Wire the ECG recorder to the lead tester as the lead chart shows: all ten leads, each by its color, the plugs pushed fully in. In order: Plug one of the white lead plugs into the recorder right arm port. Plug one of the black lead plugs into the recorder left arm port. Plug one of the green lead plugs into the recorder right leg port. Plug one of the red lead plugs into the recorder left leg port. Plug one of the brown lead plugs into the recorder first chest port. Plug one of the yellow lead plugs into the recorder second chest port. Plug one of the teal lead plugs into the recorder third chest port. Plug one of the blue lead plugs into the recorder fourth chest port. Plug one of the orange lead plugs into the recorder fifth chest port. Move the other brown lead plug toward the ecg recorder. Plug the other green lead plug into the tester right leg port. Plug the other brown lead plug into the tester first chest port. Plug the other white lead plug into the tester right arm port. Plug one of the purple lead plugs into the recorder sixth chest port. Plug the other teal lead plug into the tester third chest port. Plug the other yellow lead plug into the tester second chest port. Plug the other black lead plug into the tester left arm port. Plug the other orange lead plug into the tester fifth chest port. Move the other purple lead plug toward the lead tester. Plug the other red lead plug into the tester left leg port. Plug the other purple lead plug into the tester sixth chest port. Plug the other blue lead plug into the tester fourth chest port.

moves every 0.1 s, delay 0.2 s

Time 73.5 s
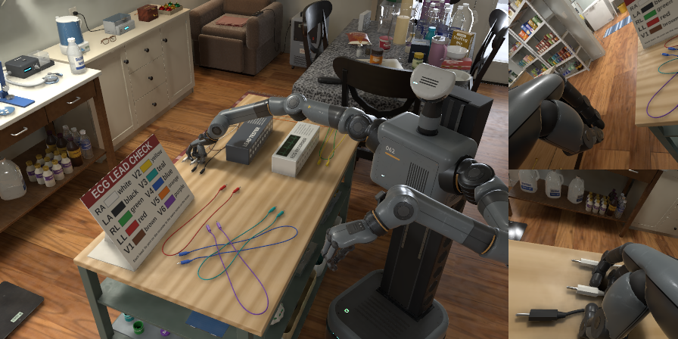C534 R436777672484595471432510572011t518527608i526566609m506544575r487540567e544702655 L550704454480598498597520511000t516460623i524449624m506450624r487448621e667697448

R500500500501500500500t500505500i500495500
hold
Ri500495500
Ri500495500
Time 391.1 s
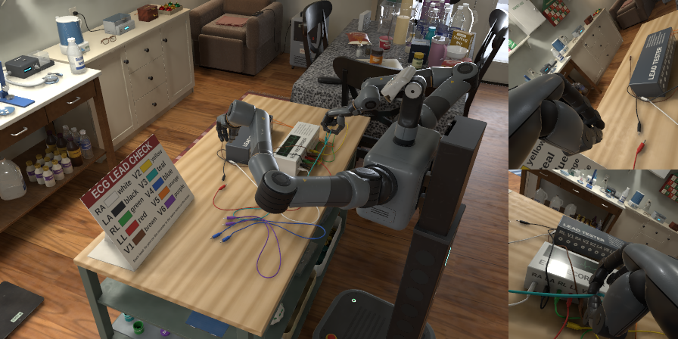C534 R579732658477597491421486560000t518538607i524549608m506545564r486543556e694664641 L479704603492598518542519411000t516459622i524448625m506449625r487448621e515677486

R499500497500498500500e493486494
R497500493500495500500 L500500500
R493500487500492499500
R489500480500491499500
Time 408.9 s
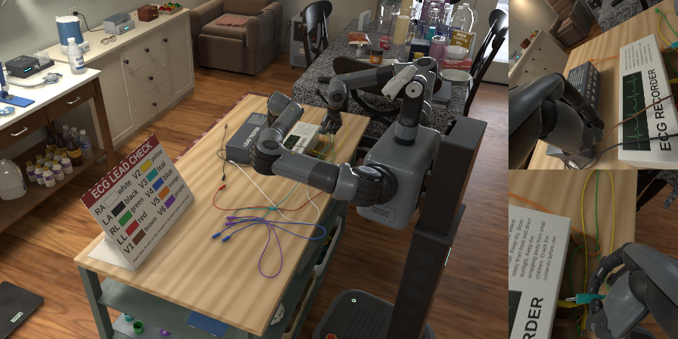C534 R577751682453585475561552560000t514535607i525554609m506545563r486543556e667671668 L527731658500600504506504400000t516459622i524448625m506449625r487448621e513686542

Rt505510495i499490493 L518529526500504500500e520514529
Rt504507497i499492495 L509519515501502500500e511510514
L502507505
hold
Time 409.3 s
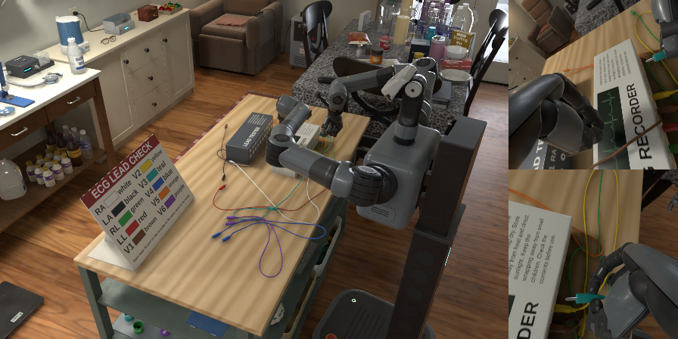C534 R578753683453584475561552560000t514535607i525554609m506545563r486543556e667671668 L539744674500600499495499400000t516459622i524448625m506449625r487448621e523692560

L499500498500500500500
hold
hold
hold
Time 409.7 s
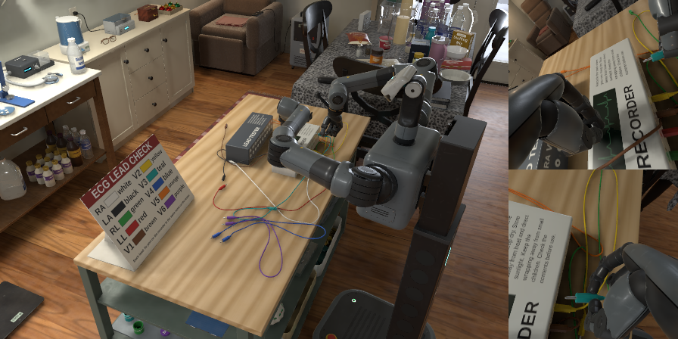C534 R577753683453585475561552560000t515534608i525554609m506545563r486543556e667671668 L539746675500600500494500400000t516459622i524448625m506449625r487448621e524693562

hold
R503508498498501497500
R506517497495503494500
R507521496494504494500
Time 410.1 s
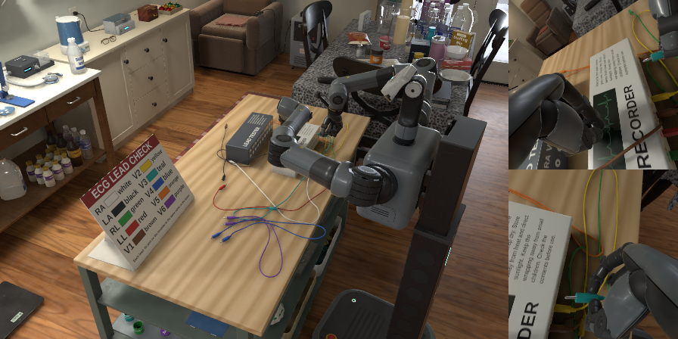C534 R578753683453585475561552560000t515534608i525554609m506545563r486543556e667671668 L539746675500600500494500400000t516459622i524448625m506449625r487448621e524693562

R508521496495504494500e490505505 Li500501500
R508521496495504493500
R507519496495504494500
R504512498497503497500 Li500502499
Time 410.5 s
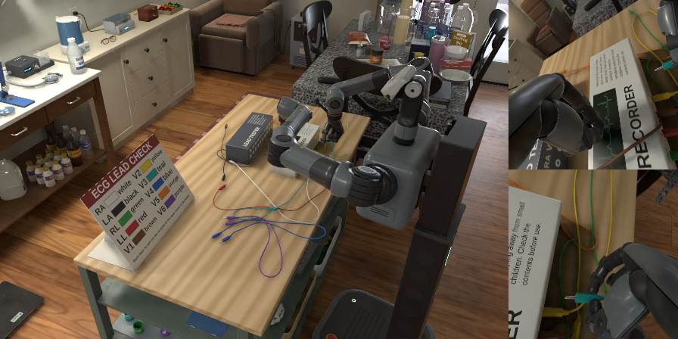C534 R581761682459586471568550553000t515534608i525554609m506545563r486543556e663672670 L539746675500600500494500400000t516459622i524448625m506449625r487448621e524693562

R502504499499501499500 L500500500
hold
hold
R494503503 L500505500
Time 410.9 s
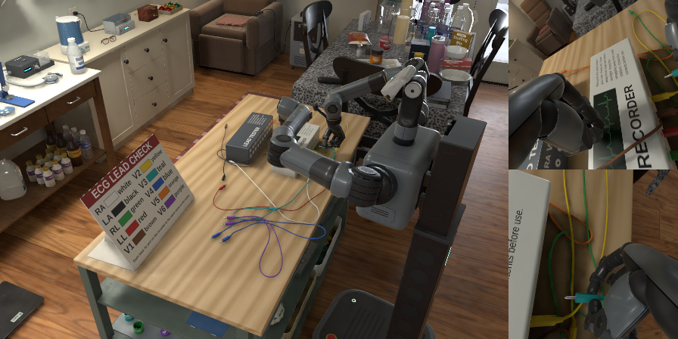C534 R583767681463587468573549548000t515534608i525554609m506545563r486543556e659673671 L539746675500600500494500400000t516459622i524448625m506449625r487448621e524693562

R488507506 L499510501499500500500
R486508506 L499512501
R488505505 L500511501
R492502504 L500510499
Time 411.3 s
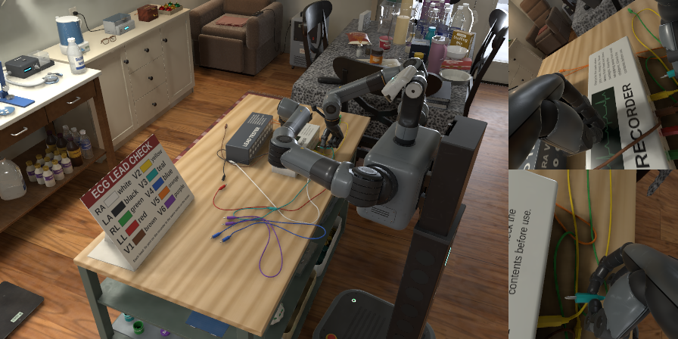C534 R580768682463587468573549548000t515534608i525554609m506545563r486543556e656673672 L539748675500600499494499400000t516459622i524448625m506449625r487448621e524694562

R494501503 L500509498
R495500502 L500508498
R496500502 L500509498
R496501502 L500510498
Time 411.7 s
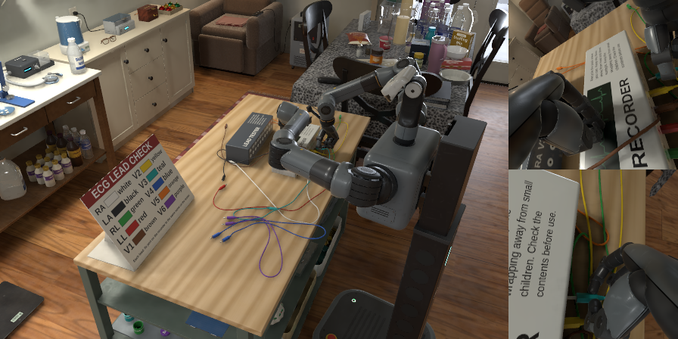C534 R576769684463587468573549548000t515534608i525554609m506545563r486543556e651673673 L539752675500600500494500400000t516459622i524448625m506449625r487448621e524696562

R495501503500501500500 Li500504499m500503499r500504500
hold
Rt503509496
Rt504511495i499490493
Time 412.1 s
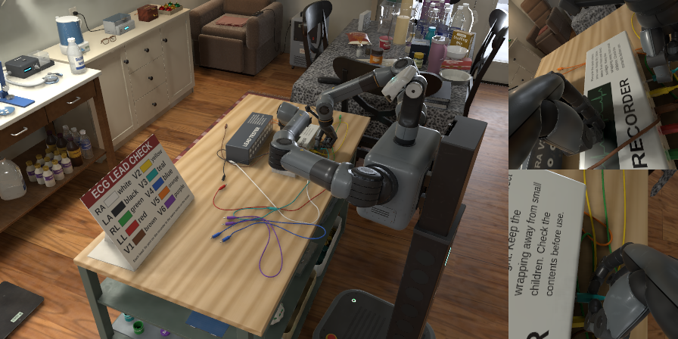C534 R575770684463587468573548547000t515534607i525554609m506545563r486543556e650673674 L539752675500600500494500400000t516459622i524448625m506449624r487449621e524697562

Rt504513494i499489492
Rt505515493i499487491 Lt501495498i500505498
R501500499t505516492i499485490
R505499498t506517491i499484489 Lt501495499
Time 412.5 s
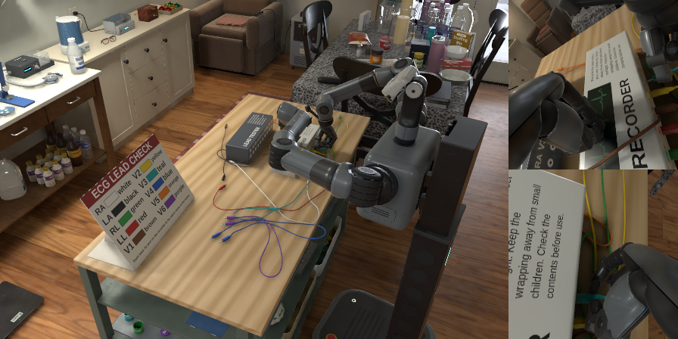C534 R575770684463587468574549547000t514534607i525554609m506545563r486543556e650673674 L539752676500600501494501400000t516459623i524449625m506450624r487452621e524697562

R508498497t505515492i499486490 Lt502494499i499506498
R510497496t504510495i499490493
R514494493500499499500t504508497i499492496
R516491493
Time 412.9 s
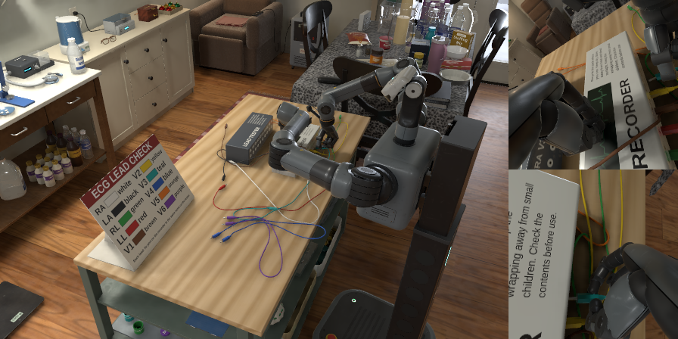C534 R577769684462587469573549547000t514535607i525554609m506545563r486543556e652673673 L539752676500600501494501400000t516459623i524449625m506450624r487452621e524697562

R510493496500500500500i499492495
R503498499
Li500503498m500501499r500496500
hold
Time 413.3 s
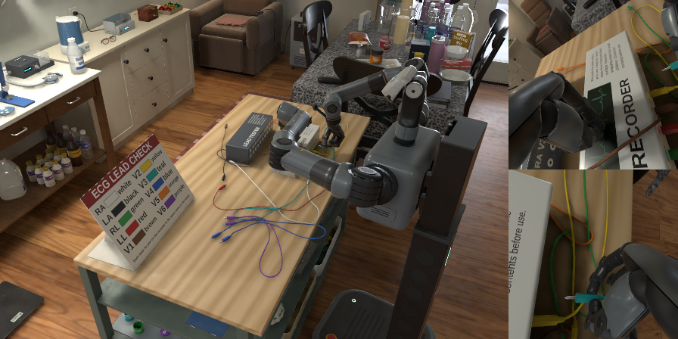C534 R583766681463587469573548548000t515534608i525554610m506545563r486543556e659673671 L539752675500600500494500400000t516458623i524449625m506450624r487452621e524697562

Li499506498m500503499r500501500
Li500504498m500502499r500499500
R500501501 Lt502493498i500505498
Lt502495499i499506498m500503499r500502500
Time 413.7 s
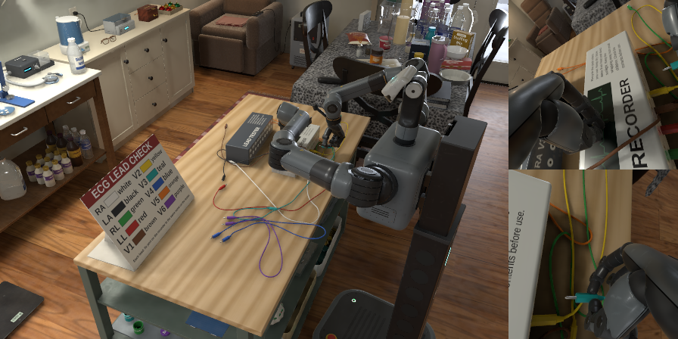C534 R583766681463587468573548548000t515534608i525554610m506545563r486543556e659673671 L539752675500600500494500400000t516458623i524449625m506449624r487449621e524697562

R499501501 Lt502494498i500504498m500501499r500499500
Lt502493498i500505498m500502499
Lt502495498i499507498m500503499r500502500
Lt502494498i500505498m500502499r500499500
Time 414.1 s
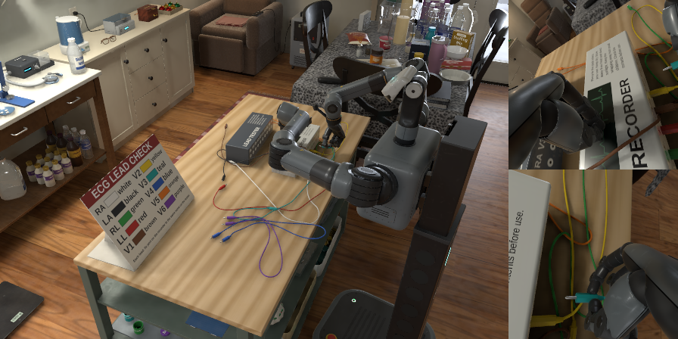C534 R583766681463587468573548548000t515534608i525554610m506545563r486543556e659673671 L539752675500600500494500400000t516458623i524449625m506450624r487451621e524697562

R497503502 Lt502493498
R491506505 Lt502494498i500503498
R488508506
R488507506
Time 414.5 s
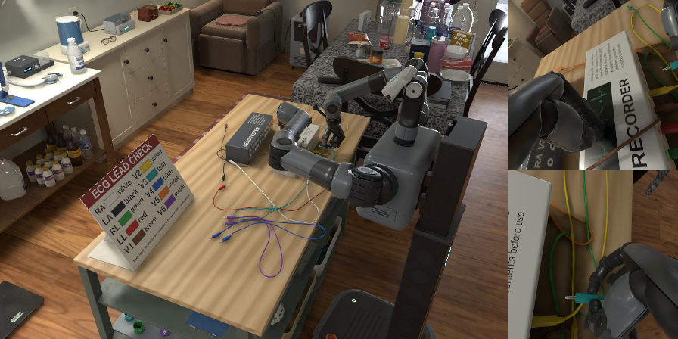C534 R582767681463587468573548548000t515534608i525554610m506545563r486543556e658673672 L539752675500600500494500400000t516458623i524450625m506449624r487450621e524697562

R490505505 Lt502492498i500505498
R492503504e490497501 Lt502491497i500505497m500503499
R494501503 Lt502490497
R495500503 Lt503491497
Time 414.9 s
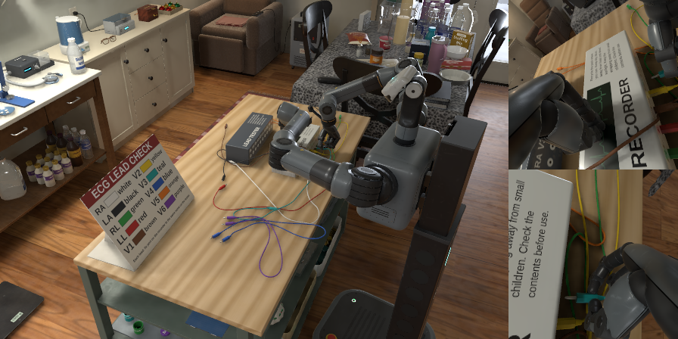C534 R578769683463587468573548548000t515534608i525554610m506545563r486543556e653674673 L539752675500600500494500400000t516458623i524450625m506449624r487449621e524697562

R495501503 Lt503490497
R495501503 Li500506497
R496500502 Lt503489496
Lt503490496
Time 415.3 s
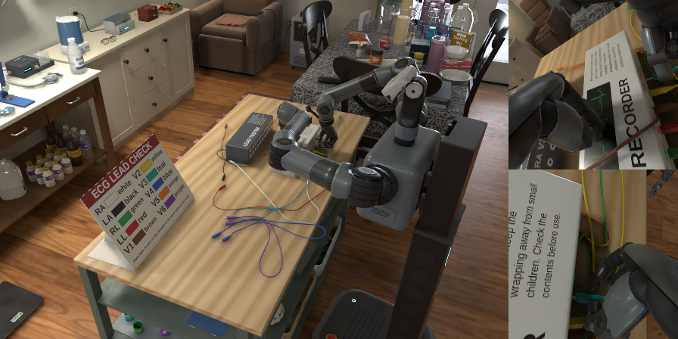C534 R575770684463587468573548548000t515534608i525554610m506545563r486543556e650673673 L539752675500600500494500400000t515458623i524450625m506449624r487449621e524697562

Lt503489496
R499501501 Lt503487495i499507496m500504498
Lt503486495i499508496
R498501501 Lt504484494i499509496m500505498
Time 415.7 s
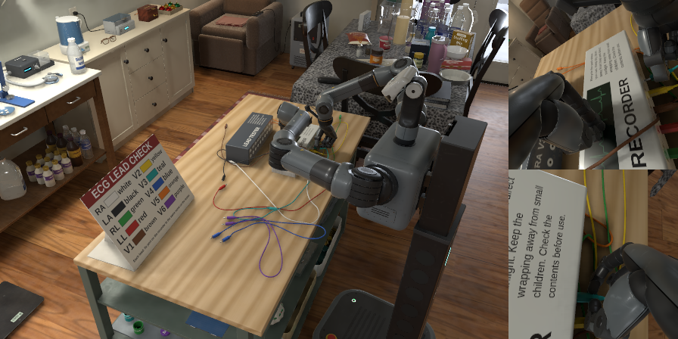C534 R575769685463587469573548548000t515534608i525554610m506545563r486543556e649673674 L539752675500600500494500400000t515458623i524451624m506449624r487449621e524697562

R496501500499499499500 L499512498t504483494i499509496
R494500500 L499513498i499509496
R492500502t503509495i499491494 L499514498t504485494i499508496
R491501504t503511495i499489493 L499515499t503488496i500506497m500504498
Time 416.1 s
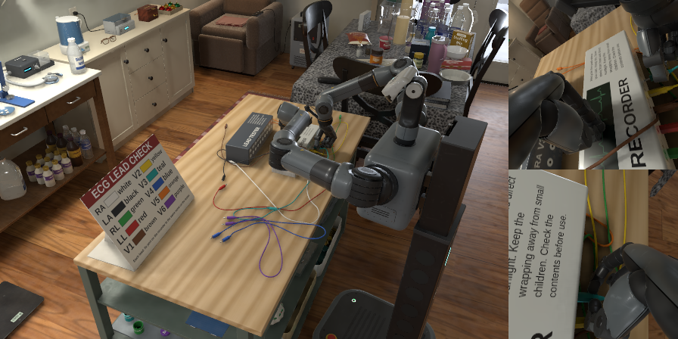C534 R574769684463587468573548548000t515534608i525554610m506545563r486543556e648673674 L539752675500600500494500400000t515457623i524451624m506449624r487449621e524697562

R490501504t503512494i499487492 L499515499
R488501505t504514493i499486490 Lt504486495i499507496
R488501506t505515492i499484489
R487500505t506516492i499483488 Li499507496
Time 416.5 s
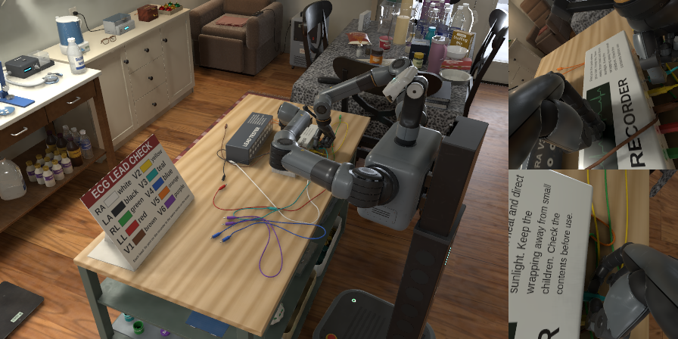C534 R573769685464588468574548548000t515535607i525555610m506545563r486543556e646673674 L539752675499600500494500400000t515457623i524451624m506449624r487449621e524697562

R487500504 L498515499i499508496
R488499504 Li499508496
Li499508496
R489499503 Li499508496
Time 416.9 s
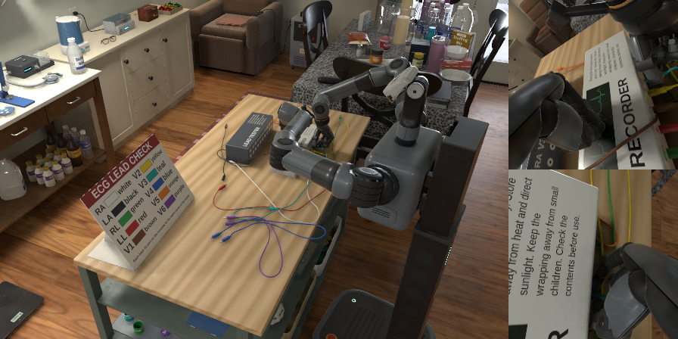C534 R572770685464588468574548547000t513537607i525555610m506545563r486543556e644673674 L539752675499600500494500400000t514457623i524451624m506449624r487449621e524697562

Li499508496
Li499508496
R493500502t505510495i499487492 Li499508496
R497500500t502503499i500496498 L499515499499500499500i499508496
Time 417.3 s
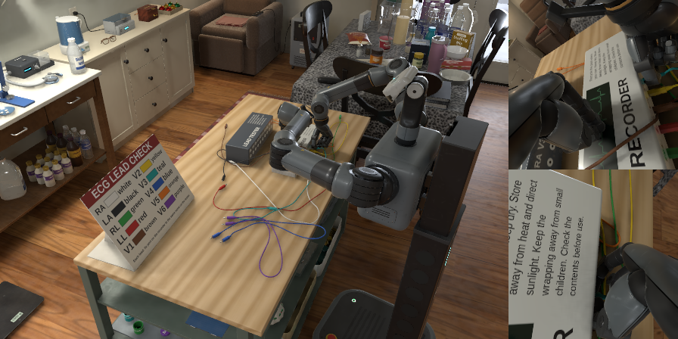C534 R571770686464588468574548547000t513538607i525555610m506545563r486543556e644673674 L539752675499600500494500400000t515457623i524451624m506449624r487449621e524697562

R501500498t500499500i500501500 Li499508496
R501500498t500498500i500501500 Li499508496
R501501498t499498500i500501500 L498513498i499508496
R501501499t499497500i500501499 L499504499499500500500t504486494i499508496
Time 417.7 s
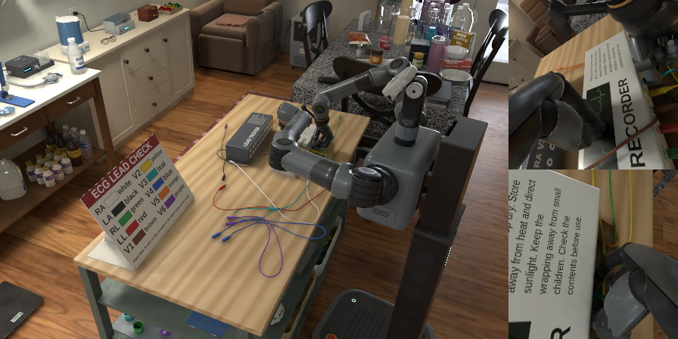C534 R571769685463587468573548548000t513537607i525558611m506545563r486543556e645673674 L539752675500600500494500400000t515457623i524451624m506449624r487449621e524697562

R501501500t501494500i501505499m500499502r500499502 L499494499500500501500m500505498
Rt503492500i501509498m500499506r500498506 L496483495t504485494i499508496e494488493
R502496500t503494501m500498507r500497507 L492472488501499500500t504482493i499509495
R505482503501500500500t502496501i500503500m500499507r500498506 L486465478502496500500t504483493i499508495
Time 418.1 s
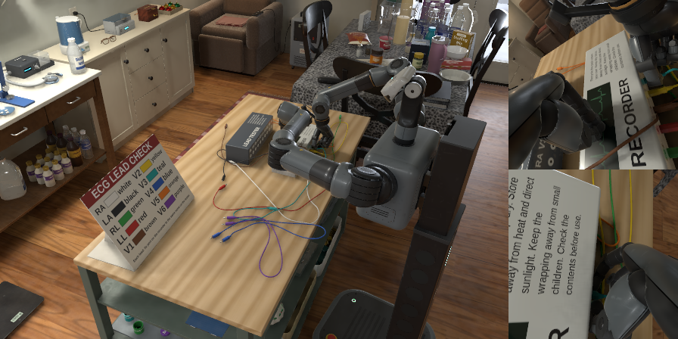C534 R571770685464587467573548548004t513532607i525561610m506544564r487542557e646673674 L539750675499600500494500400000t515458623i524451624m506449624r487449621e524696562

R506467507503500500500t502499500m500500506r500500505 L478460471502494500500t504484494i499508496
R506451506506499499500t501499500 L471461464503493500500t504483493m500505497
R500443503510498498500i500499500 L467465460503492500500t506474487i499516492m500508495e479484454
R480446503513498498500r500500501 L464470457503491499500e483484453
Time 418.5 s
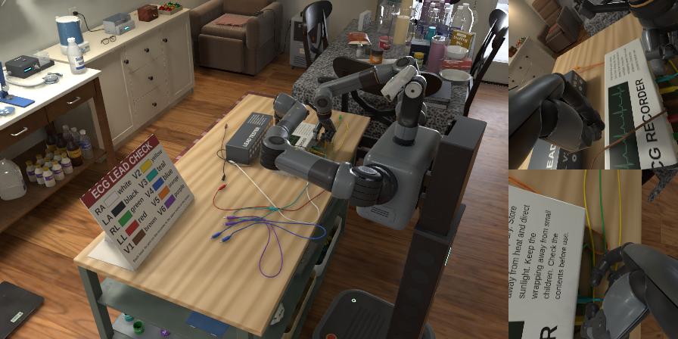C534 R574760687464588470573547550011t517527607i526566609m506543573r487540565e651671673 L532734665499600503501503400000t515456622i524450624m506449625r487449621e517689552

R459459504515497498500m500500501e464482499 L464473456503490499500t504482493i499512495m500506497
R445482506515497497500e443484499 L462477456503490500500t503491496i499507497m500504498
R441502507515497498500e436491497 L461479455503490501500t502500499i500502499m500501499
R455519505513498499500 L461480454504490501500t501502500i500501500m500501500
